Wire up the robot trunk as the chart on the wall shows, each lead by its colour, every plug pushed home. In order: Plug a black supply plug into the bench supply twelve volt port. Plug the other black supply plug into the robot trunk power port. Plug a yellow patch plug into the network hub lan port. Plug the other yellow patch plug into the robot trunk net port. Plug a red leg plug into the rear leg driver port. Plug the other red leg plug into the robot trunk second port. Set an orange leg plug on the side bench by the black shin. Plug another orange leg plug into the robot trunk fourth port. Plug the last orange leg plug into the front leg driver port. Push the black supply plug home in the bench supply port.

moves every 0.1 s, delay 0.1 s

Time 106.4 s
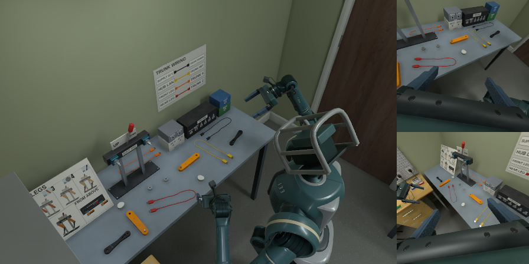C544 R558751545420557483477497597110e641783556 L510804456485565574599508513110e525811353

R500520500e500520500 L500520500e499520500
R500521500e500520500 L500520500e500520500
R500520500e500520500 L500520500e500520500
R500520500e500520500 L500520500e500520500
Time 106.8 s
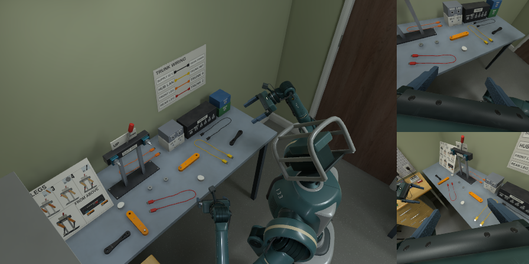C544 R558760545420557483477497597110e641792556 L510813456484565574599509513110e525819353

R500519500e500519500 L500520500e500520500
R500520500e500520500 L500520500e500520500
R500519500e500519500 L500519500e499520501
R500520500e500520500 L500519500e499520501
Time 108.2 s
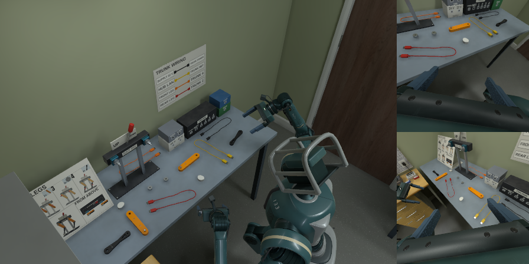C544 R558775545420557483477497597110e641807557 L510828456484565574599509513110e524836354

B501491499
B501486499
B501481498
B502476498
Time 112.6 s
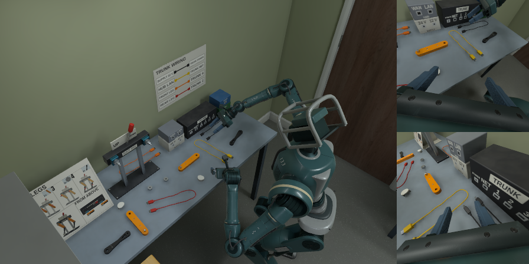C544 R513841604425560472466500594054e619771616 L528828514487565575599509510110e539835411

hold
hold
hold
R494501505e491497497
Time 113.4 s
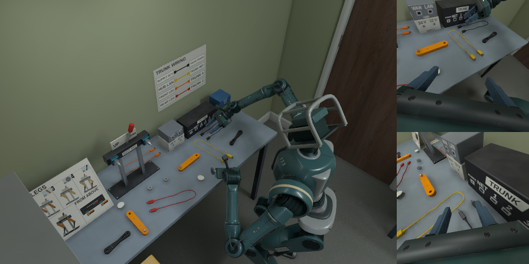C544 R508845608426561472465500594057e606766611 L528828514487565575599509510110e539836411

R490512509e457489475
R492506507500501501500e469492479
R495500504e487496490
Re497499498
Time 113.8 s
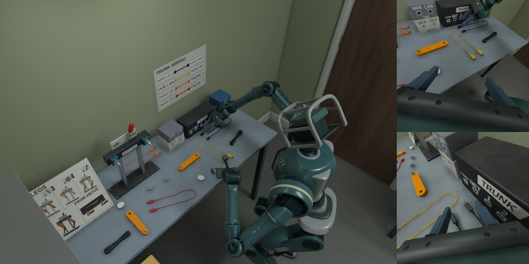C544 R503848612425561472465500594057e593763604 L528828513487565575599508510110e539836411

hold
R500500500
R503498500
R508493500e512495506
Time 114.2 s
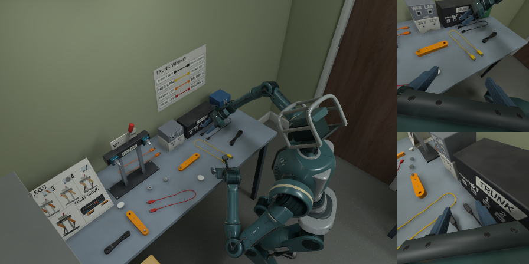C544 R504848612425561472465500594057e593763604 L528828514487565575599509510110e539835411

R515487499e525490511
R523480498e532484512
R531477496
R539478495
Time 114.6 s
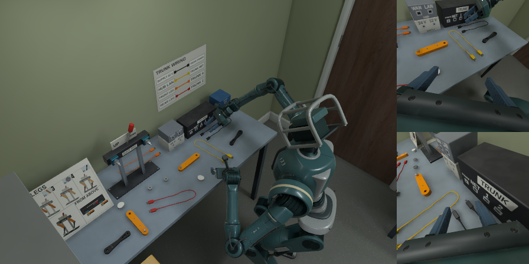C544 R512842611425560473466500594057e606756608 L528828514487565575599508510110e539835411

R543479495
R545481494
R542484494e540481498
R536486495e532483495
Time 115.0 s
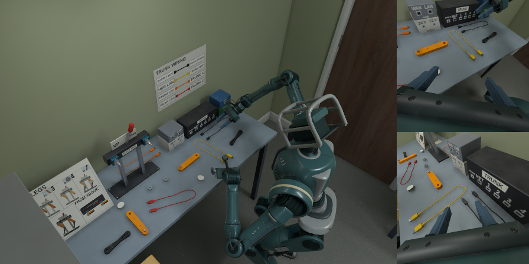C544 R530833609425560473466500594057e626747609 L528828514487565575599508510110e539836411

R527490497e524487494
R519493498e516491495
R511497499e508494497
Re502497499
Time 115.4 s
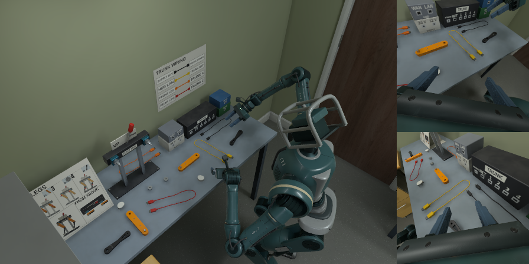C544 R541829607425560473466500594057e634743607 L528828514487565575599508510110e539836411

R501500500
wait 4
R500500501
hold
R500500501
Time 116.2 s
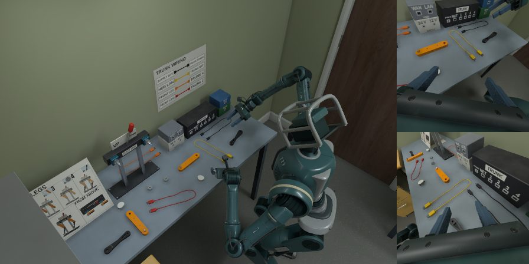C544 R541829608425561472465500594057e634743607 L528828514487565575599509510110e539836411

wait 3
R500499500500500501500
R500498500
R501496501499499502500
R501493501498498503500e511507504
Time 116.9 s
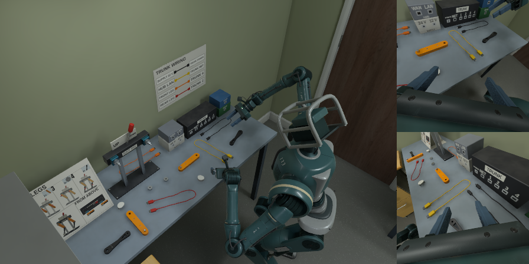C544 R541828608425560472465500594057e635743608 L528828514487565575599509510110e539836411

R502491502498497504500e517511506
R503490501497497505500e519513506
R504490502497497505500e520516507
R505490502497496505500e522519507
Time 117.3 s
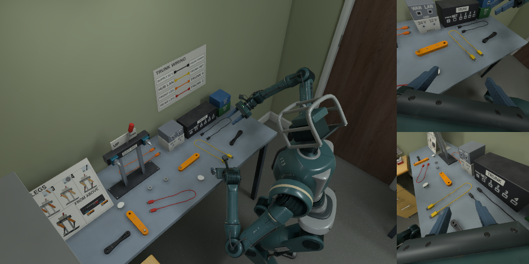C544 R543824608422554467461501592057e643749610 L528828514487565575599508510110e539836411

R505491502497496505500e523523507
R506492501497495505500e523527507
R506494501498495505500e523531507
R506498501498495504500e522535506
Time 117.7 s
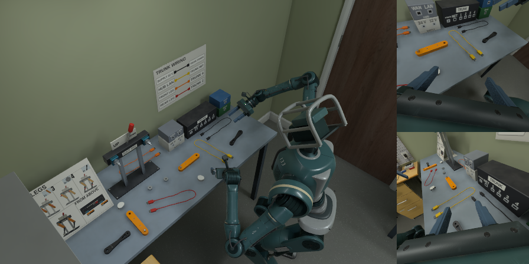C544 R545820609421546460455501589057e653760613 L528828514487565575599508510110e539836411

R505501501498495503500e517541506
R504505501499495502500e515542504
R501508501500496501500e510545503
R498511501501497500500
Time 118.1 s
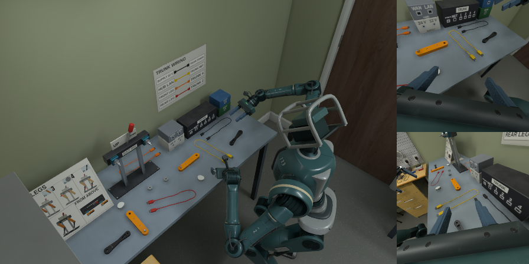C544 R547822610422542453449501586057e659779615 L528828514487565575599508510110e539835411

R495514501501498499500e499546500 Le500499500
R492517501502499498500
R486516500502500497500e487545498
R483517500503501496500e483545496
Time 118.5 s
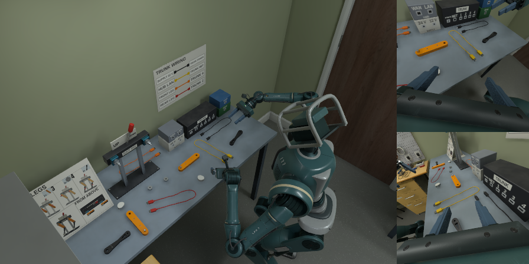C544 R544828610424544452446501584057e657798615 L528828514487565575599509510110e539835411

R480517501503502496500e479541495
R477515501503503496500e476536494
R475512500503504496500e474532493
R474510500503506496500e473528492
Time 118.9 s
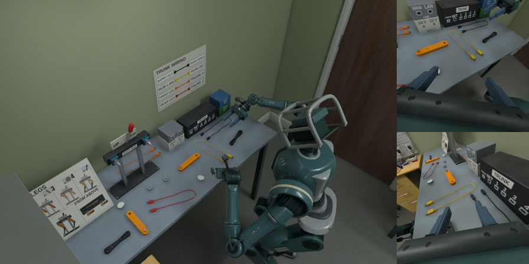C544 R535834610426551456449501586057e646815612 L528828514487565575599509510110e539836411

R474508500503506496500e472524491
R475506499503506496500e472520491
R476503498502506497500e474517491
R478502498502506497500e476513492
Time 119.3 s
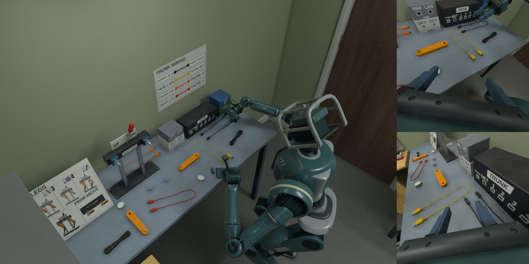C544 R524838609426557464457501590057e634824608 L528828514487565575599509510110e539836411

R480500498502505498500e478510493
R484499498501504498500e482508493
R487499499501504499500e486506494
R491499499501503499500e490503496
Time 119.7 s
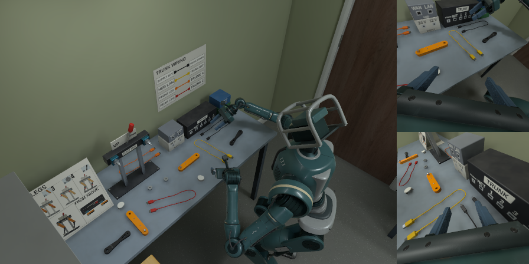C544 R516838608426560470463501593057e626828605 L528828514487565575599509510110e539835411

R494499499e494502498
R498499500500501500500
hold
R500500500
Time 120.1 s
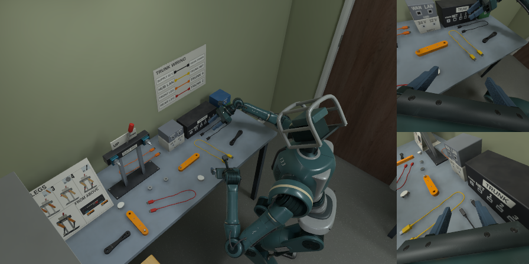C544 R514837608425560472465500594057e624828605 L528828514487565575599508510110e539836411

hold
hold
hold
R495506502
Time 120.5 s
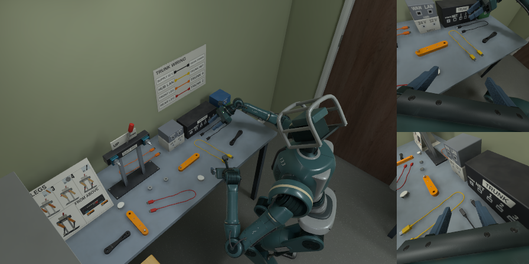C544 R514837608425560472465500594057e624828605 L528828514487565575599509510110e539836411

R489513504500501500500
R482519506500502500500
R479521507500502500500
R482519506
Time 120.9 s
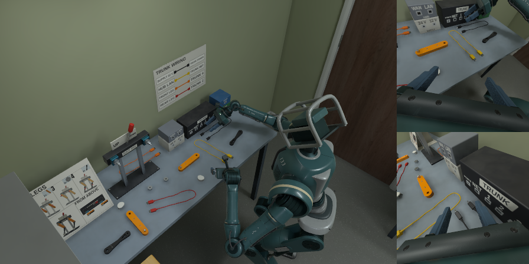C544 R507845611425560474467501594057e618830602 L528828514487565575599509510110e539836411

R488513505501501500500
R494507502
hold
hold
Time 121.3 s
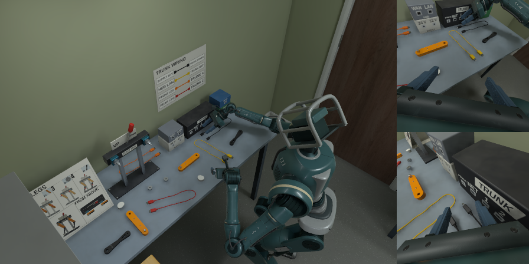C544 R503848612425561475468500595057e615830601 L528828514487565575599509510110e539836411

hold
R498506499500500500497
R495512498500500501495
R492516497499499501500
R492517497
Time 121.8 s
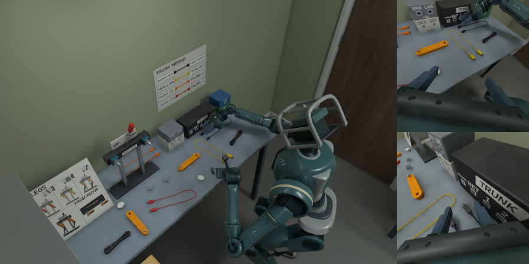C544 R502852611424560475468500595052e613832600 L528828514487565575599509510110e539836411

R494515498
R498512499500500500495
R500509499
R500508500
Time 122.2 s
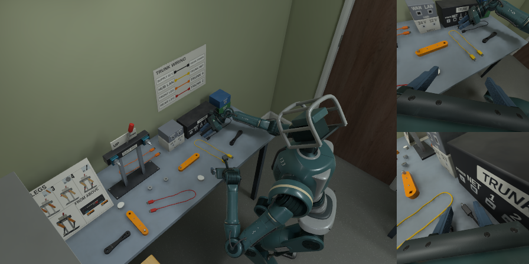C544 R500858610424559473467500594047e612833598 L528828514487565575599509510110e539836411

R500505500
hold
R500502500500500499460
R500502500500500499460
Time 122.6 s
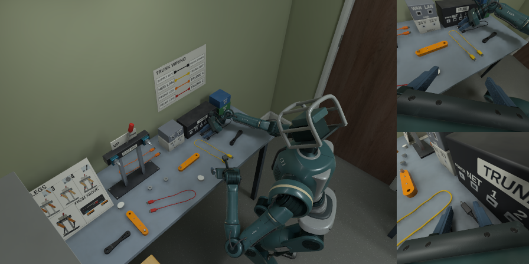C544 R500859610424559473467500594043e612833598 L528828513487565575599509510110e539836411

R500502500501500500462
hold
hold
hold
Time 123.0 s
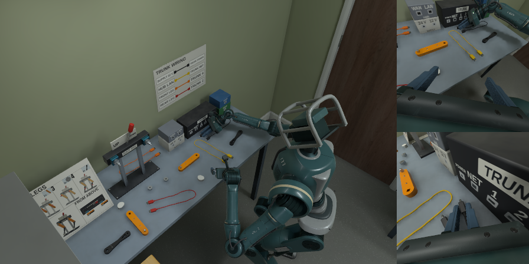C544 R500859610424559474467500594012e612833598 L528828513487565575599509510110e539836411

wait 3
R500502501500500499500
hold
hold
R500494500
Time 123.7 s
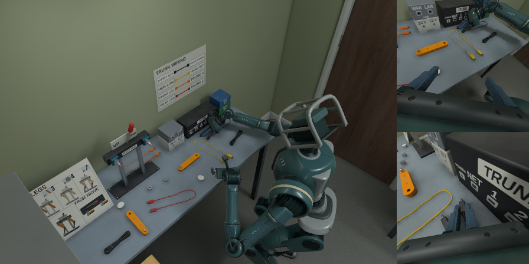C544 R500859610424560473467500594012e612833598 L528828513487565575599509510110e539836411

R500485500500501500500
R497477497500505501500
R494477493500510501500e502501499
R490480489500515501500
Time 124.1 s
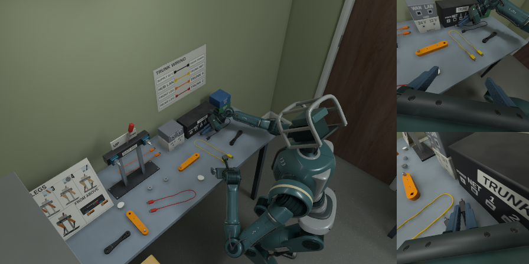C544 R499853609423560478472500596012e613832599 L528828514487565575599509510110e539836411

R488483486500518501500
R487487484500518500500
R487491484499518500500
R486495483499519501500
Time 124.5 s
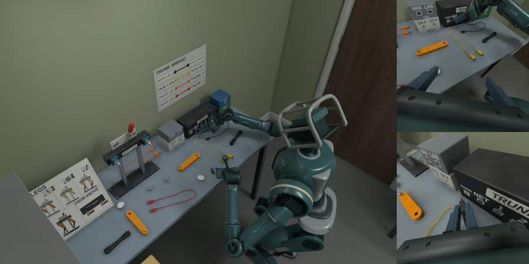C544 R494846603420559498497500600012e610835595 L528828514487565575599509510110e539835411

R485500482500519500500
R486502482500519500500
R487500482500519500500e480498489
R488498482500516500500e482474516
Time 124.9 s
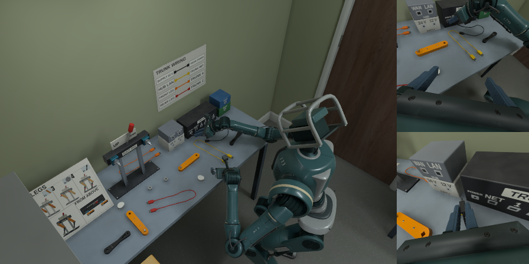C544 R488846595422559520525501597012e601838587 L528828514487565575599509510110e539835411

R490498487500514500500e482457530
R493500489499513500500e479455523
R492502487499515500500e472458509
R490504484499518499500e465464494
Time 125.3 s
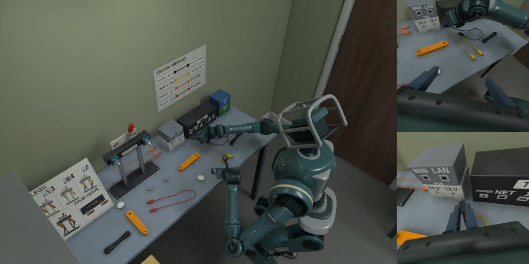C544 R484845589428559536545500589012e591820595 L528828514487565575599509510110e539835411

R489503483500518499500e463473482
R489502483500517500500e467483476
R489505488500513500500e474488477
R489508495499509500500e480490481
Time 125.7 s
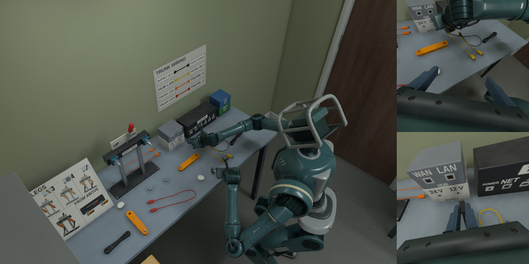C544 R479846582440559554567500574012e577811587 L528828514487565575599509510110e539836411

R490509502e487490489
R492509505500501500500e493492495
R496506504e497496498
hold
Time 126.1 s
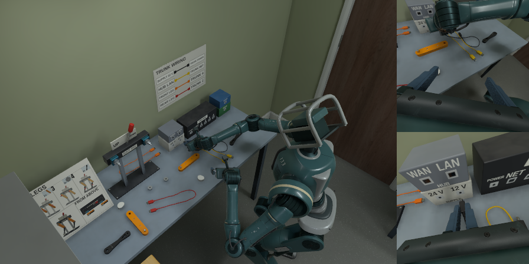C544 R475850583443559557571500570012e574808583 L528828514487565575599509510110e539836411

hold
hold
R497501503
R494501506e498494499
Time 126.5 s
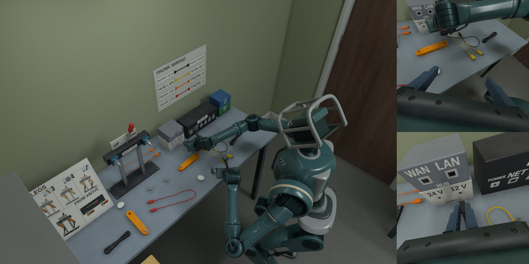C544 R474850584443560557571500570012e574808583 L528828514487565575599509510110e539835411

R493500506499499500500e495491499
R494500506e496493499
R495500505e496495498
R495500505e496493498
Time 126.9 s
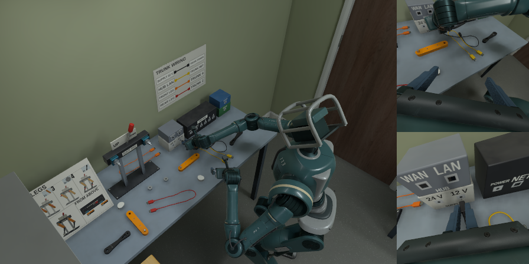C544 R472851586443560556571501571012e572805583 L528828514487565575599509510110e539835411

R495500504e496494497
R495500506e496495497
R494500507e496495497
R493501508e495496496
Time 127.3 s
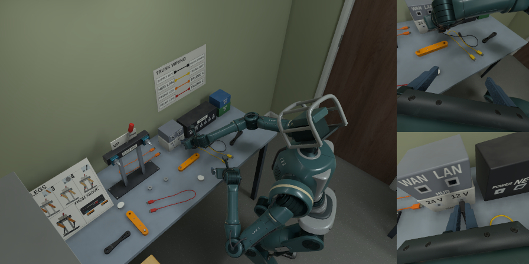C544 R470850587443561556571501571012e571802582 L528828513487565575599509510110e539836411

R492501509501500500500e496496495
R492501510e496496495
R493500508
R494500508
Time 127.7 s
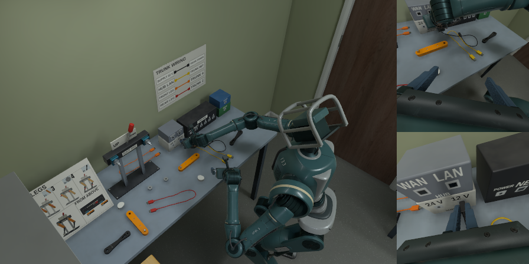C544 R469850588444561556571500571012e569800580 L528827513487565575599509510110e539835411

R498500504
R501500500
R502500499
hold
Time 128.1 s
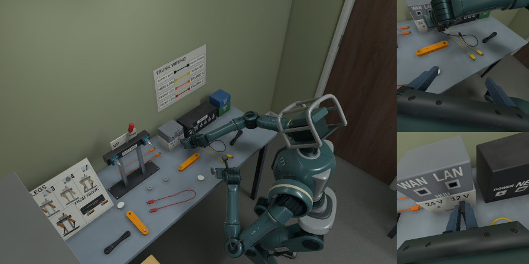C544 R469850588443560556571501571012e570800581 L528828514487565575599508510110e539835411

hold
R501500499500500500510
R502500499500500500509
R501500500
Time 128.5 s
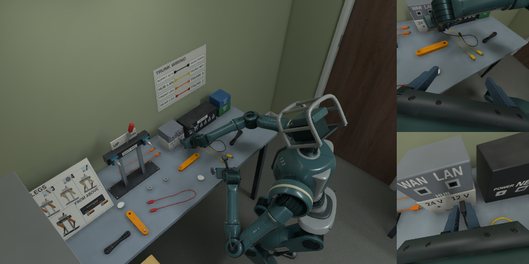C544 R470850588443560556570501571021e570800582 L528828514487565575599509510110e539835411

hold
R500499500
R503493498
R507485496500501500508
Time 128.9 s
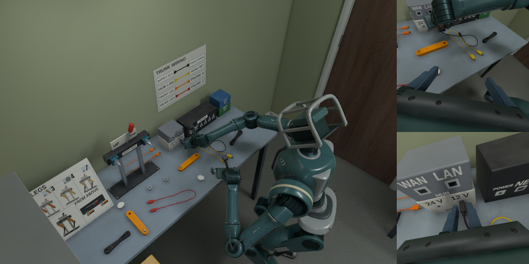C544 R470849588443560556570500571021e571800582 L528828514487565575599508510110e539835411

R515478496499501499500
R525475498498502499519
R538481502497503498500
R549492504496503497521
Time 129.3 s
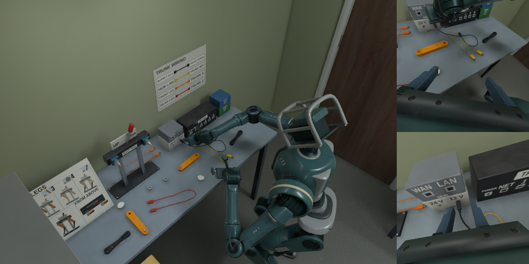C544 R481840587445562556572501569044e576795592 L528828514487565575599508510110e539835411

R553503506496504496500e528495530
R552510506496504495509
R544517506497504495500
R535522505497503496500
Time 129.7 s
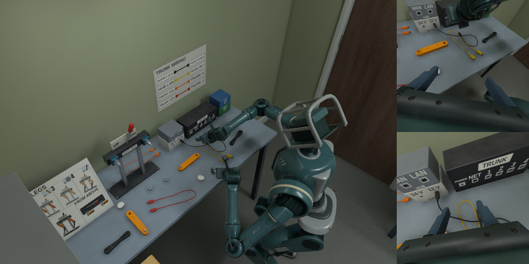C544 R502843589452568555576501565062e588795603 L528828514487565575599508510110e539835411

R524520503498502497500
R515513502499502498500
R507507501
hold
